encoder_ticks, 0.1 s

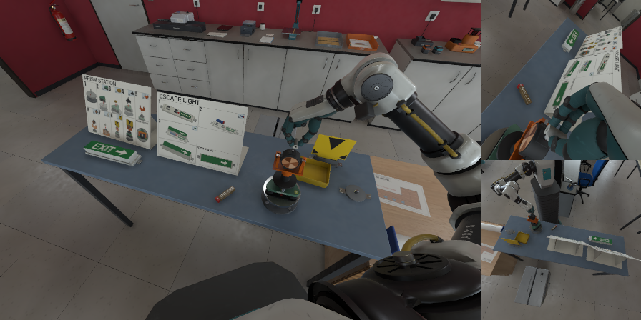R joints 22 72 127 100 -82 -15, 390 -295 317, 0 2 -100, 55 83 2, 8, tips 15 35 124, 24 58 125, 5 58 125, -10 43 56, -22 42 51. Torso joints 433. Base. Camera 67 -29 674, 63 -20 -75, -30 -96 0
2296,2864,3488,3183,1120,1883,8,15,35,124,24,58,125,5,58,125,-10,43,56,-22,42,51,433,0,0,2048

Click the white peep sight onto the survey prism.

2279,2875,3490,3183,1140,1876,0,16,52,118,22,50,122,5,52,122,-11,43,56,-21,41,52,433,0,0,2048
